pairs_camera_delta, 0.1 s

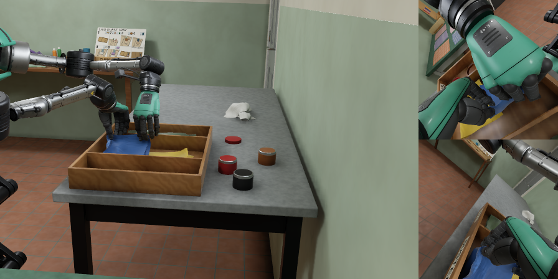R -308 -17 1330, -1 89 46, 9 -45 89, 0, tips 14 39 124, 23 50 125, 3 49 125, -13 47 122, -28 49 109. L -207 -12 1321, -1 89 47, 10 -46 88, 0, tips 15 -40 124, 21 -53 126, 4 -50 125, -13 -46 122, -28 -49 110. Base. Camera 1325, 3 -95 -32

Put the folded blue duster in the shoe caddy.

R: position x=-1 y=+1 z=+3 rotation rx=+0.4 ry=+0.0 rz=-0.1 thumb thumb_x=+5 thumb_y=+33 thumb_z=-17 index index_x=-4 index_y=-19 index_z=-9 middle middle_x=+2 middle_y=-9 middle_z=-5 ring ring_x=+0 ring_y=+0 ring_z=+0 little little_x=+0 little_y=+1 little_z=+0 | L: position x=+0 y=+2 z=+3 rotation rx=+0.2 ry=+0.0 rz=+0.0 thumb thumb_x=+5 thumb_y=-33 thumb_z=-17 index index_x=-2 index_y=+22 index_z=-10 middle middle_x=+1 middle_y=+8 middle_z=-4 ring ring_x=+0 ring_y=+0 ring_z=+0 little little_x=+0 little_y=-1 little_z=+0 | base forward=+0 left=+0 turn_left=+0.0
